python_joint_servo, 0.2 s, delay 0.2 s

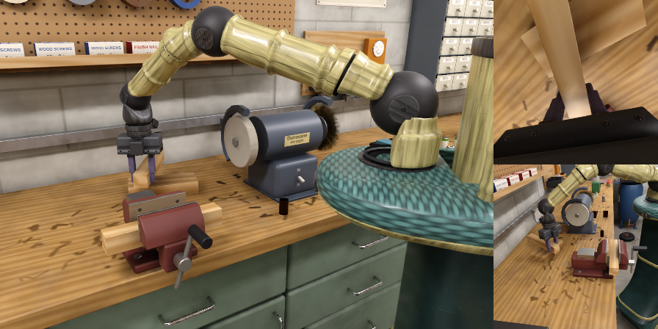R joints 7 67 -17 62 20 54 50, 677 -163 981, 0 0 -100, -97 -24 0, 38. Torso joints 830. Camera 179 754 1366, 21 -92 -33, -97 -22 0
arm.servo_j([0.122, 1.164, -0.299, 1.087, 0.341, 0.940, 0.880])
arm.gripper.move(0.038)
torso.move(0.830)

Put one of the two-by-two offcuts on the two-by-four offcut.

arm.servo_j([0.120, 1.166, -0.301, 1.093, 0.340, 0.930, 0.881])
arm.gripper.move(0.001)
